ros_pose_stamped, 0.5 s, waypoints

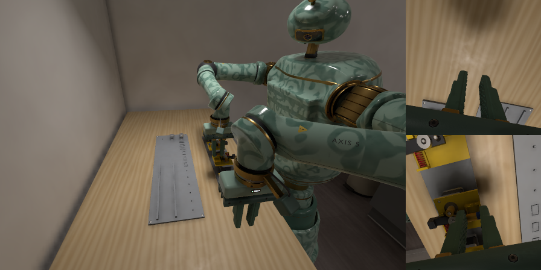R 398 17 90, 0 0 -100, 100 0 0, 19. L 429 365 147, 0 -1 -100, 100 0 0, 18. Base. Camera 567 620 495, -16 -87 -47, -99 17 1
right_pose: {position: {x: 0.3985, y: 0.0175, z: 0.0905}, orientation: {x: -0.709, y: -0.705, z: 0.000, w: 0.000}}
right_gripper: {position: 0.0190}
left_pose: {position: {x: 0.4291, y: 0.3654, z: 0.1469}, orientation: {x: 0.706, y: 0.708, z: -0.002, w: 0.002}}
left_gripper: {position: 0.0183}
base: {forward: 0.0000, left: 0.0000, turn_left: 0.000}

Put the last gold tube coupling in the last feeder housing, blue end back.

right_pose: {position: {x: 0.3984, y: 0.0176, z: 0.0770}, orientation: {x: -0.709, y: -0.705, z: 0.000, w: 0.000}}
right_gripper: {position: 0.0089}
left_pose: {position: {x: 0.4292, y: 0.3655, z: 0.1467}, orientation: {x: 0.706, y: 0.708, z: -0.002, w: 0.002}}
base: {forward: -0.0001, left: 0.0000, turn_left: 0.000}
